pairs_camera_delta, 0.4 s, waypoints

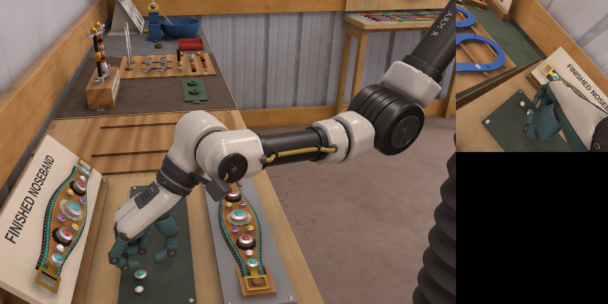R -129 180 672, -2 89 45, -90 18 -39, 10, tips 17 29 106, 17 65 108, 6 44 74, -10 40 66, -22 39 59. Base. Camera 498, 0 -89 -46

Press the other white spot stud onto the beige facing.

position x=-13 y=+15 z=-16 rotation rx=-0.2 ry=+0.0 rz=+0.3 grip=+1 thumb thumb_x=+0 thumb_y=+0 thumb_z=+0 index index_x=+0 index_y=+0 index_z=+0 middle middle_x=+0 middle_y=+0 middle_z=-1 ring ring_x=+0 ring_y=+0 ring_z=+0 little little_x=+0 little_y=+0 little_z=+0 | base forward=+0 left=+0 turn_left=-0.1
